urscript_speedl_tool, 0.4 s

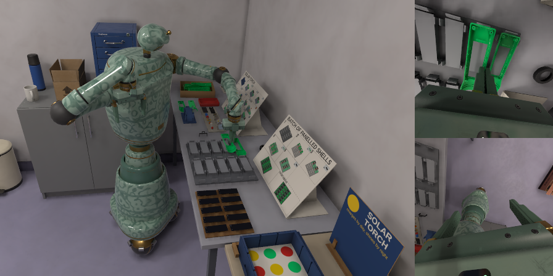R -288 578 1133, 2 100 0, -76 1 -65, 110. L 176 822 1385, 0 100 -1, 98 0 19, 2. Base. Camera 895, 3 51 86, 100 -6 0

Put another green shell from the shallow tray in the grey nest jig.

speedl(in_tool([0.000, 0.000, 0.000, 0.00, 0.00, 0.00]), a=5) # right
rq_move(0) # right
speedl(in_tool([-0.001, 0.000, 0.014, 0.03, -0.01, 0.00]), a=5) # left
rq_move(255) # left
set_base([0.000, 0.000, 0.000])
